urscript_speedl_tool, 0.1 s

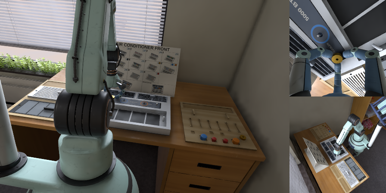R -139 518 757, 0 100 -1, -95 0 -33, 30, tips 0 -23 132, 20 12 132, -20 12 132. Base. Camera 562, 4 54 84, 100 -7 0

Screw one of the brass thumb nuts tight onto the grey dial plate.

speedl(in_tool([0.000, -0.001, -0.008, -0.02, 0.03, -1.95]), a=5)
rq_move(202)
set_thumb([0.000, 0.000, 0.000])
set_index([0.000, 0.000, 0.000])
set_middle([0.000, 0.000, 0.000])
set_base([0.000, 0.000, 0.00])
